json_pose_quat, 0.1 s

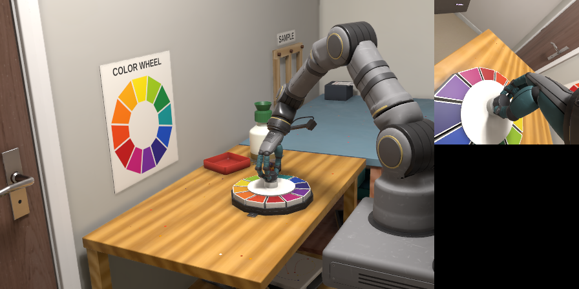R 436 -159 73, 0 -1 -100, 26 97 -1, 23, tips 14 20 104, 19 55 105, 3 56 105. Base. Camera -119 1017 552, 50 -82 -29, -86 -51 -6
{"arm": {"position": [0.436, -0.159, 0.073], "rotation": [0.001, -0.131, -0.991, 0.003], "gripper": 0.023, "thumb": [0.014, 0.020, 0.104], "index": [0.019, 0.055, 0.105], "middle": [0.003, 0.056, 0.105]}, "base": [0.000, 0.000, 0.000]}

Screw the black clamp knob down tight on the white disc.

{"arm": {"position": [0.439, -0.160, 0.073], "rotation": [0.002, -0.462, -0.887, 0.002], "gripper": 0.008, "thumb": [0.014, 0.049, 0.093], "index": [0.017, 0.038, 0.099], "middle": [0.004, 0.044, 0.101]}}
